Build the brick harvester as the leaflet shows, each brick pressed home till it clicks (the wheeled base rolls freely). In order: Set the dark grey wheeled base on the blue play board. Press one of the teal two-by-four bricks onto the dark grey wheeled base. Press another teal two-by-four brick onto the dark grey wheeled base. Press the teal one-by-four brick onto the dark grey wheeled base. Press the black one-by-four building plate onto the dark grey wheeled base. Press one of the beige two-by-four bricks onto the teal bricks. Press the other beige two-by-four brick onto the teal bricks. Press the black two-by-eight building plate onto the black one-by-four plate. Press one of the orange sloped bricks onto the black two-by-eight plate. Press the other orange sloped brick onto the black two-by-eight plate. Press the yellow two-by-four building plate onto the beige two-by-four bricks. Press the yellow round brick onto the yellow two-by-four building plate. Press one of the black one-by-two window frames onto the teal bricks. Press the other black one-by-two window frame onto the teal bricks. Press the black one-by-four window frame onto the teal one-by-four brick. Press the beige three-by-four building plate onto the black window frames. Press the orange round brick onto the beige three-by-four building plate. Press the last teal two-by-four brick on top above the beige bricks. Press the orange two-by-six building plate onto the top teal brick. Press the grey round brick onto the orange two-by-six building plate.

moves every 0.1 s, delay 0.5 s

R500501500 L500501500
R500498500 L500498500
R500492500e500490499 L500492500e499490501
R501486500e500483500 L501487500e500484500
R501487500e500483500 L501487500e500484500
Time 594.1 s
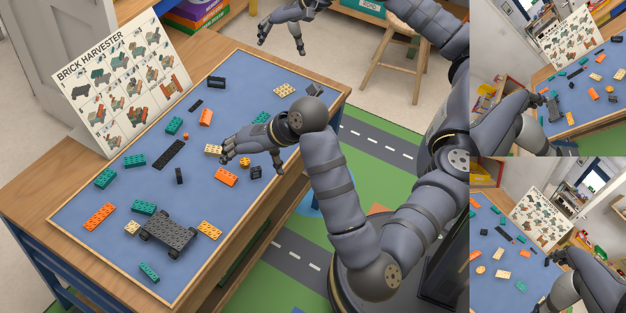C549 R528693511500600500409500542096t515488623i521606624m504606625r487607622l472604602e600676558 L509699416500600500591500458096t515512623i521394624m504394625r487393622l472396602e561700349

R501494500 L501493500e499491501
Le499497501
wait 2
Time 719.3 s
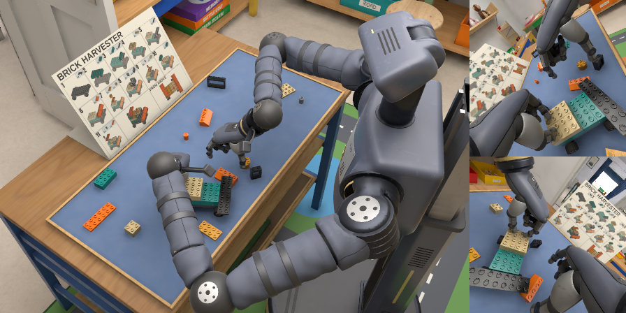C549 R492754463499600497410501544056t515498624i516595625m506544575r490540566l479539560e526713533 L463757445500600500493500400007t515469624i515437625m507456574r490459566l479461559e488723349

Lt500505501
R499503500
R499509499501500500500e497494497 Li499498500
R499515498e495491494
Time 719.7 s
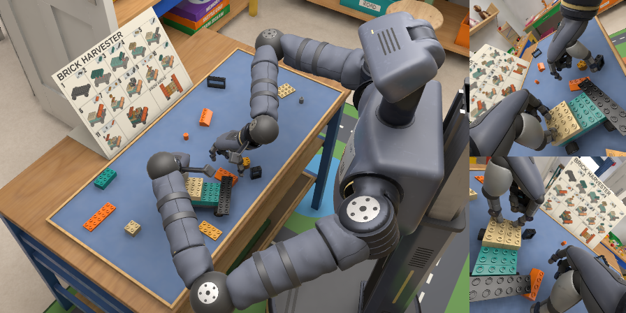C549 R492763466500600499418500557056t515498624i516595625m506544575r490540566l479539560e523709531 L463757445500600501493501400007t515469624i515438626m507456574r490459566l479461559e488723349

R499518498e497498496 Li499497500
R499518499e499505497 Lt500505502
R500517500
R499514501
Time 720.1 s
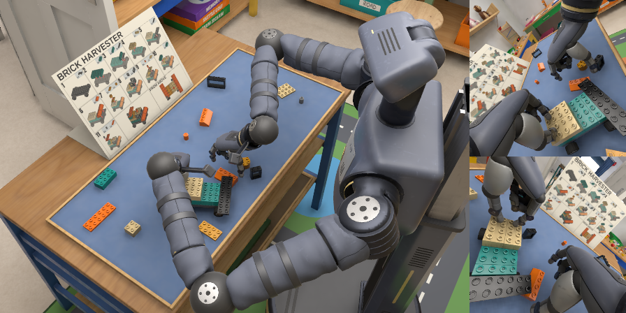C549 R492764466500600499418500557056t515498624i516595625m506544575r490540566l479539560e523709531 L463757445500600501493501400007t515469624i515438626m507456574r490459566l479461559e488723349

R499508500 Li500500501
R499503500 Li500501500
Lt500506501i500502500
hold
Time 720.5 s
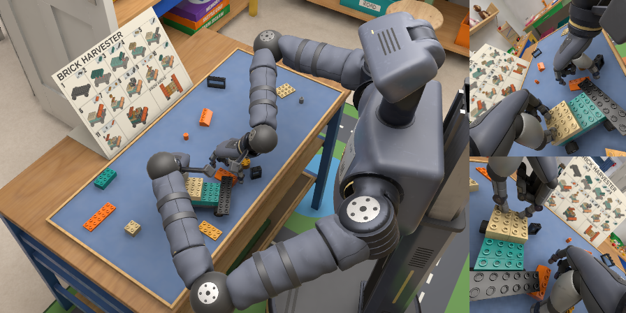C549 R492771465500600500418500557056t515498624i516595625m506544575r490540566l479539560e522709529 L463757445500600501493501400007t515469624i515436625m507456574r490459566l479461559e488723349

Rt499504500i499494500
Ri499493500
Rt500504500i500493500
Rt500504500i500493501 Lt499506500i500502499
Rt500504500i500493501
Rt500504500i500494500
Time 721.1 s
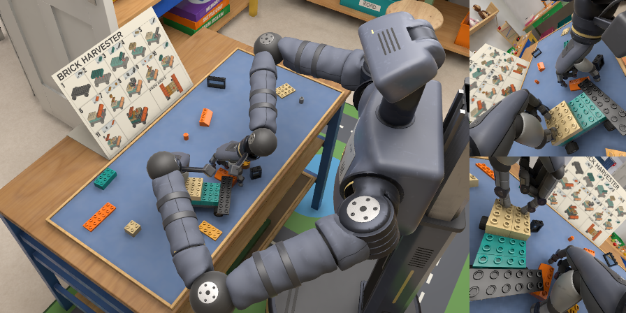C549 R492773465500600500418500557056t515498624i516595625m506544575r490540566l479539560e522711529 L463757445500600500493500400007t515469625i515436626m507456574r490459566l479461559e487723349

Rt500504500
Rt500499500i500501500
Rt500508500i500493500m500500499r500500499l500500499
Rt501516499i502484498m500500497r500500497l500500497
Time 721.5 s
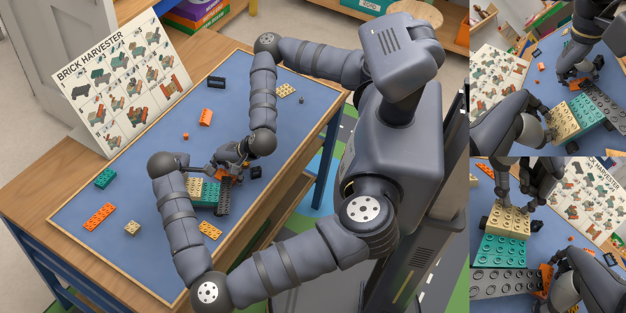C549 R492773465500600500418500557047t515503625i515587625m506544575r490540566l479539560e522711529 L463757445500600500493500400007t515469625i515437626m507456574r490459566l479461559e488723349

Rt501523498i502478496 Li500500501
Rm500500497r500500497l501500497 Lt500505501
Rt501524497i502478496m500500497r500500497l501501497
Rm500500497 Lt500504501i500499500
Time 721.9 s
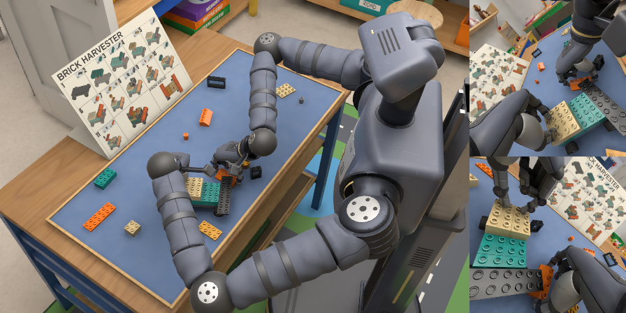C549 R492773465500600500418500557042t515506624i515582625m506544575r490540566l479539560e522711529 L463757446500600500493500400007t515470624i515438625m507456574r490459566l479461559e488723349

Rm500500497r500500497l500500498
R500500500m500500497r500500497l500500498 Li500498500
R500491500 Lt500504502
R499479500t502523498m500500497r500501497l500501498 L500506498t500504502
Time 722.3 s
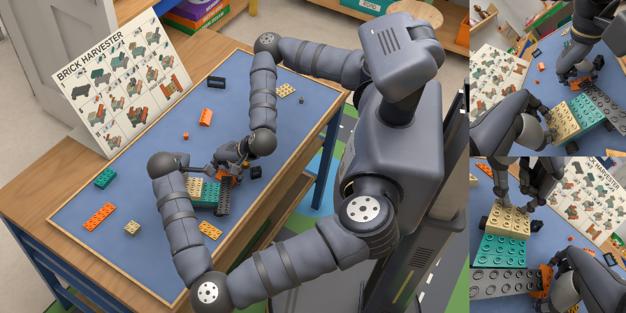C549 R492773465500600500418500557040t515507624i515580625m506544572r490540563l479539557e522711529 L463757446500600501493501400007t515470624i515438625m507456574r490459566l479461559e488723349

R499465499e497468500 L500504498
R499454500m500500497e497445499 L500502499e500501501
R499445499m500501498r500501499l500501499e502435498 L500496499t500505501e500495498
R500441499e508436498 L500489499
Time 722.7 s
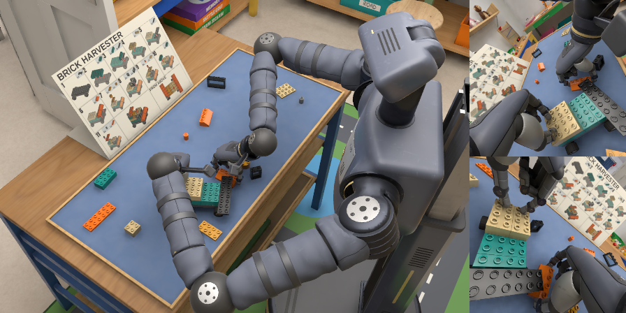C549 R492773465500600500418500557039t515508624i515580625m506544568r490540560l479539554e522711529 L463757445500600501493501400007t515469624i515438625m507456574r490459566l479461559e488723349

R502440500500500499500e513444498 L501485499t500498499
R501441500500498499500r499501499e518448500 L501485499t500497499
R500447494500489499500e518462503 L502487494500496500500t500497499
R499457487500477500500e517478508 L504489485500492500500
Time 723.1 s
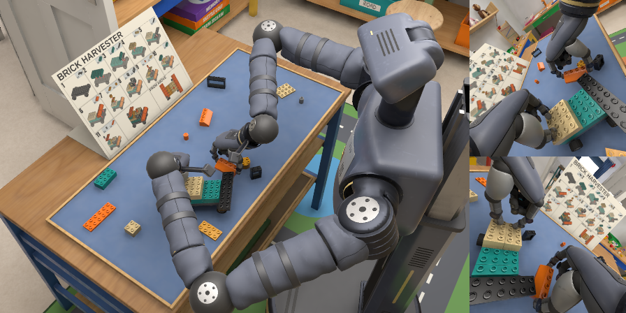C549 R492758465500600500418500557039t515507624i515580625m506544565r490541557l479540552e522697530 L463757445500600500493500400008t515470625i516437625m507456574r490459566l479461559e488723349

R499476482500466500500 L507492470500485500500
R499493479500459500500e507514517 L509496457500478500500
R499501478500457500500 L511499449500474500500
R498502478500456500500 L513501445500472499500
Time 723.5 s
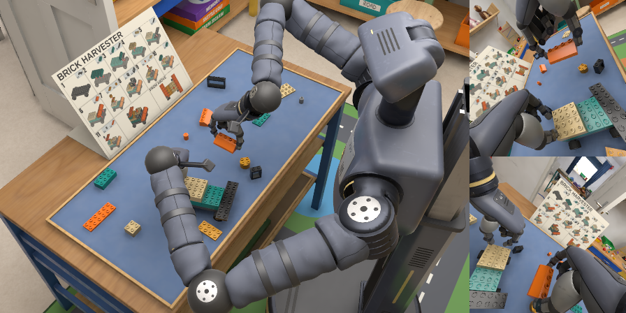C549 R492732465500600500417500556040t515507624i515580625m506545563r490542556l478541551e527672529 L463751445500600500493500400009t515471625i516437625m507456574r490459566l479461559e487720349

R498502478500456500500 L514501444500471499500
R499502478499456500500 L513502445499471499500
R499503477499456500500 L512502449499474499500
R498503478499456500500 L510501455499477500500
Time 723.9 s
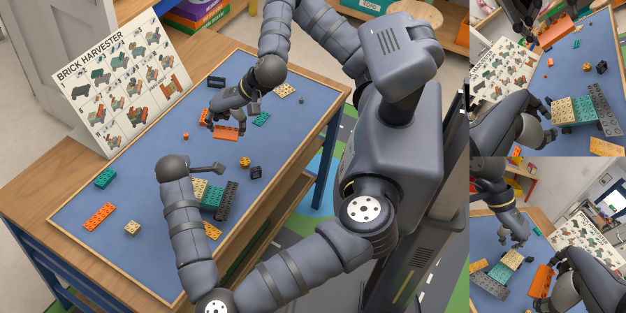C549 R491719458500600501401500512040t515507624i515580625m506545563r490542556l478541551e532670534 L466747432500600500515500401008t515470625i516437625m507456574r490459566l479461559e492717335

R498503478500456499500t503524497m500500499r500501500e485517488 L507501467499482500500
R498505478500457500500e481519482 L505502479500489499500
R498521481499463500500e482527483 L502502489500495499500
R499540486499471500500e486530485
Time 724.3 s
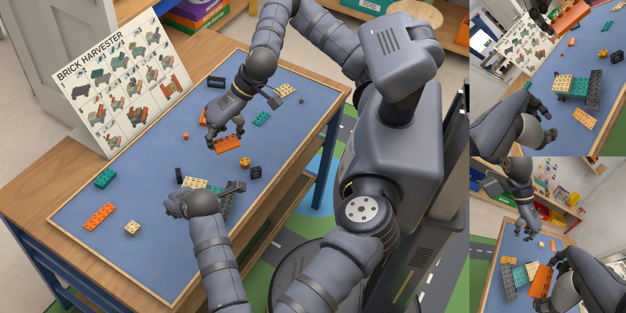C549 R491719448500600501415500448040t515507624i515580625m506545563r490542556l478541551e532679539 L472747408501600500556500417008t515470625i516437625m507456574r490459566l479461559e510712312

R500553493500483500500 Le499499500
R500559498
R501556500
R501550501
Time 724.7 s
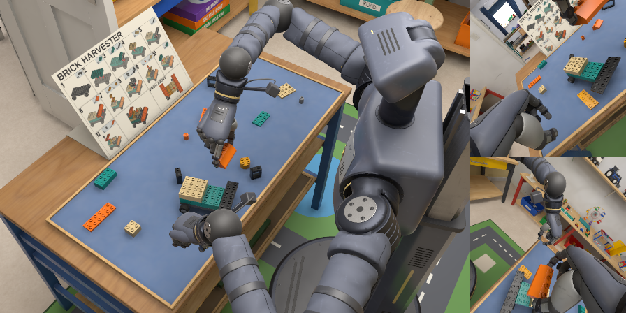C549 R490719438500600501465501406040t516508624i515580625m506545563r490543556l478541551e525688533 L475747392501600500576500435008t515470625i516437625m507456574r490459566l479461559e524706302

R500537501
R500525500t500523497
R500512500
hold
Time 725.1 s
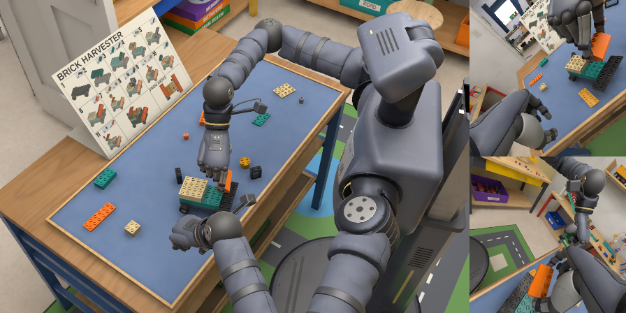C549 R490741434500600500492500400040t516508624i515580625m506545562r490543556l478541551e522701530 L475747392501600500577499436008t515470625i516437625m507456574r490459566l479461559e525705302

hold
R500501500
hold
hold
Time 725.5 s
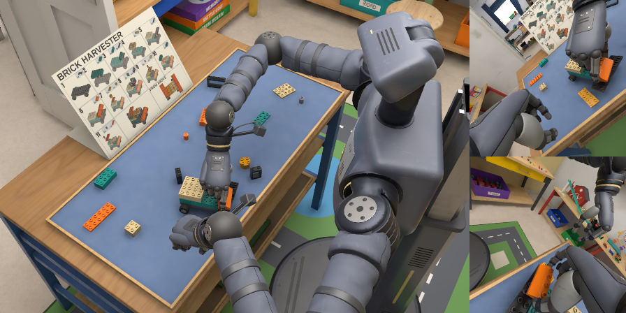C549 R490756434500600500492500400040t516508624i515580625m506545562r490543556l478541551e523711530 L475747392501600500577499436008t515470625i516437625m507456574r490459566l479461559e525705302

hold
R501500500
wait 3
L498501510500505500500
L495502522500511500500
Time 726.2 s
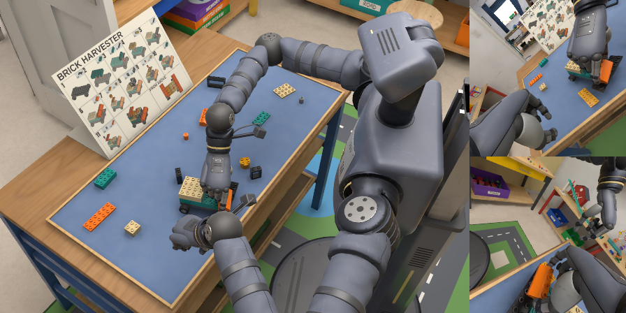C549 R490758434500600500492500400040t515508624i515580625m506545562r490543556l478541551e523711530 L475747392501600500577499436008t515470625i516437625m507456574r490459566l479461559e525705302

L492502536500518501500
L490503546500523501500
L488503553500527500500
L488503557500529500500
L488503559501530501500
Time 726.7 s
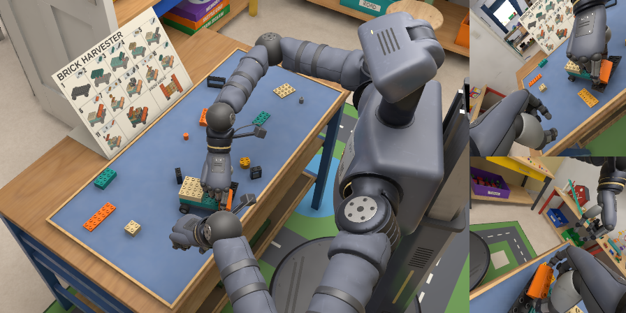C549 R490758434500600500492500400040t515508624i515580625m506545562r490543556l478541551e523711530 L475747393501600500575499434008t515470625i516437625m507456574r490459566l479461559e523706303

L488503558501530501500
L489504553500527501500e470504554
L491506546500523501500e477501550
L494511528501514501500e489504530
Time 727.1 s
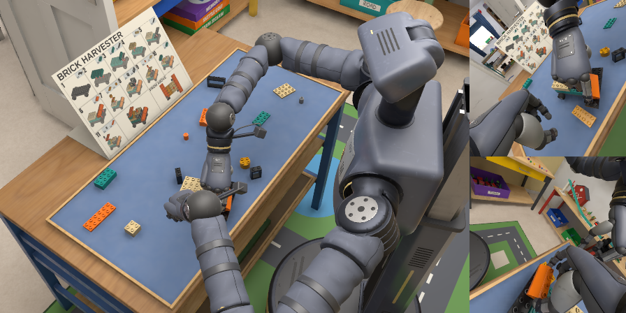C549 R490758434500600500492500400040t515508624i515580625m506545562r490543556l478541551e523711530 L471748412501600500549499413008t515470625i516437625m507456574r490459566l479461559e506714316

L498515510501506500500
L500511500
L500505499
hold
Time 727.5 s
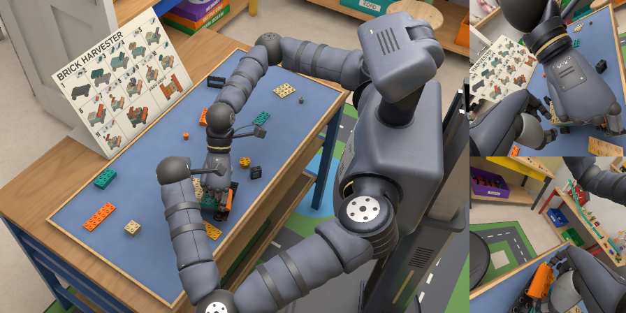C549 R490758434500600500492500400040t515508624i515580625m506545562r490543556l478541551e523711530 L465749437500600499507499400008t515470625i516437625m507456574r490459566l479461559e490719341

hold
L500502500
R500501500 L500508500
L500512500500500501500
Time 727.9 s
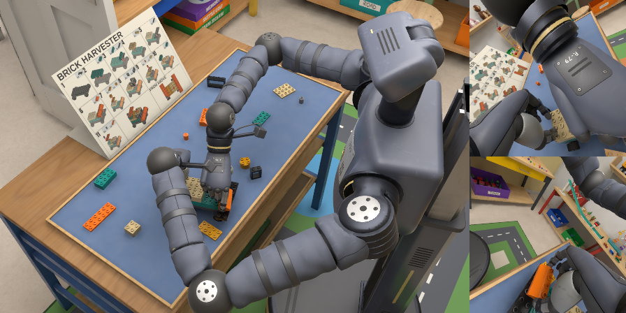C549 R490758434500600500492500400040t515508624i515580625m506545562r490543556l478541551e523711530 L464753445500600500493500400008t515470625i516437625m507456574r490459566l479461559e487721349

L500509500
L501506499
hold
Lt501500500
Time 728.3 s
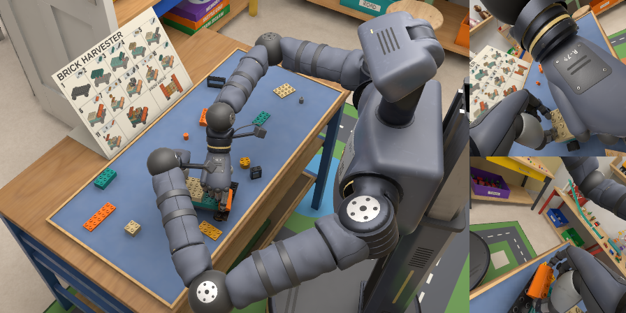C549 R490758434500600500492500400040t515508624i515580625m506545562r490543556l478541551e523711530 L464754445500600500493500400008t515470625i516437625m507456574r490459566l479461559e487721349

L500506500
Lt502500500
hold
hold
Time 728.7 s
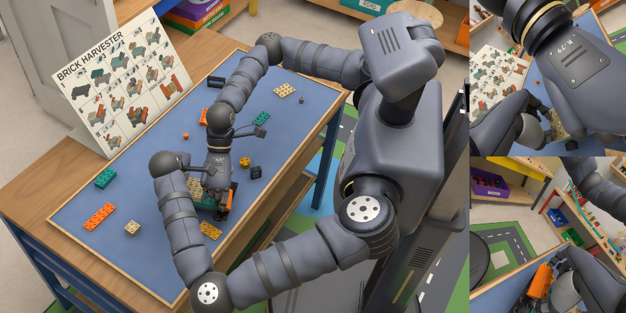C549 R490758434500600500492500400040t515508624i515580625m506545562r490543556l478541551e523711530 L464756445499600500493500400008t514469624i516437625m507456574r490459566l479461559e488722349

hold
hold
R497502493500509500500
R496502487500517500500 Lt502500501
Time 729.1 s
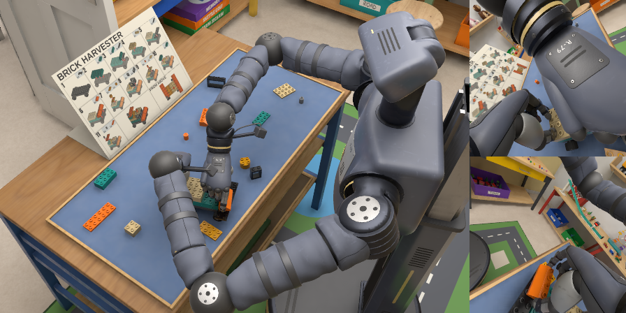C549 R490758434500600500492500400040t515508624i515580625m506545562r490543556l478541551e523711530 L464756445499600500493500400007t514469624i516437625m507456574r490459566l479461559e488722349

R497502490500513500500
hold
R499502501
R500503501
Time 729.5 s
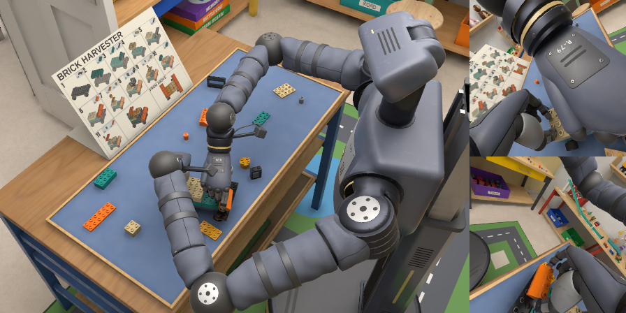C549 R490758434500600500492500400040t515508624i515580625m506545562r490543556l478541551e523711530 L464756445499600500493500400007t515469624i515437625m507456574r490459566l479461559e488722349

hold
R499502500
R499503500
R500504500
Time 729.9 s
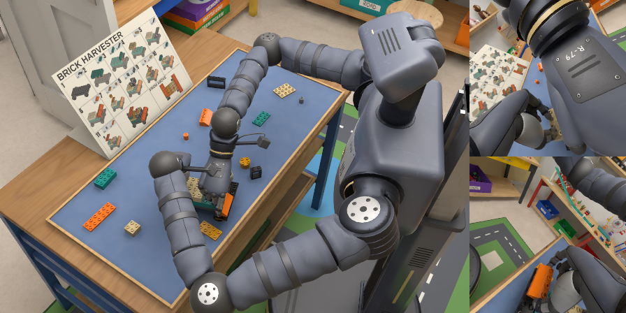C549 R489758430500600501475501403040t515508624i515580625m506545562r490543556l478541551e521710528 L464756445499600500493500400007t515469625i515437625m507456574r490459566l479461559e488722349

R500505500
R499506501
R498506501 Lt502500500
R498504502
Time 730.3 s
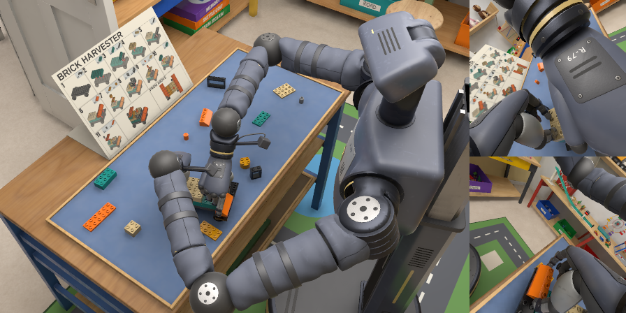C549 R489759430500600501475500403040t515508624i515580625m506545562r490543556l478541551e522710528 L464756445499600500493500400007t515469625i515437625m507456574r490459566l479461559e488722349

R498503501
R498504500 L501506500500500499500
Lt502501500
R499503499 L500507500
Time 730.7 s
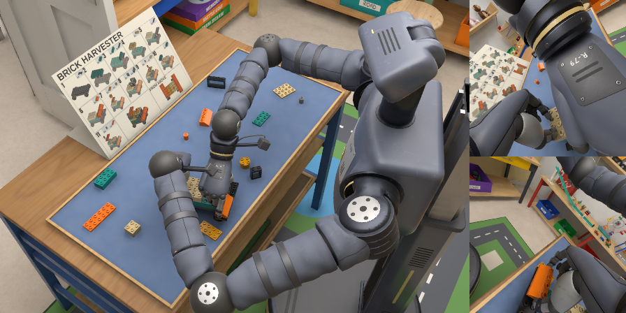C549 R489760430500600501475500403040t515508624i515580625m506545562r490543556l478541551e522711528 L464756445499600500493500400007t515469625i515437625m507456574r490459566l479461559e488722349

hold
R500503499 L501506500t502501500
hold
R500504500
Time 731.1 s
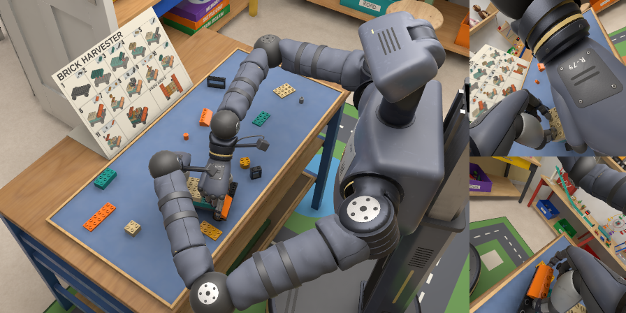C549 R489761431500600501475500403040t516508624i516580625m506545562r490543556l478541551e522712528 L464756445499600500493500400007t515469624i515437625m507456574r490459566l479461559e488722349

R499505501 L500507499
R499505501
L500506500
R499505500500500500500 Li500501500
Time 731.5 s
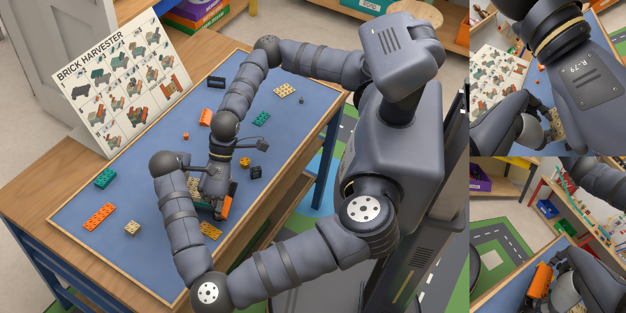C549 R489762431500600501475500403040t515507624i516580625m506545562r490543556l478541551e522712528 L464756445499600500493500400008t515469624i515437625m507456574r490459566l479461559e488722349

L500507500
hold
Lt502500501
hold
